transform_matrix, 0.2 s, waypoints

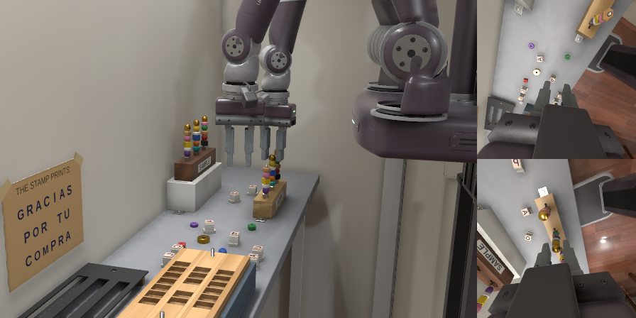R 330 -87 128, -1 0 -100, -98 20 1, 26. L 373 126 164, 0 -1 -100, -98 -19 0, 26. Base. Camera 183 1201 424, 17 -96 -23, -98 -18 2
right matrix: -0.198 -0.980 -0.008 0.330 -0.980 0.198 0.001 -0.087 0.001 0.008 -1.000 0.128; gripper: 0.026
left matrix: 0.190 -0.982 -0.004 0.373 -0.982 -0.190 -0.007 0.126 0.006 0.005 -1.000 0.164; gripper: 0.026
base: 0.000 0.000 0.000

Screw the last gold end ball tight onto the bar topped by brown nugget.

right matrix: -0.197 -0.980 -0.007 0.330 -0.980 0.197 0.001 -0.087 0.000 0.008 -1.000 0.132
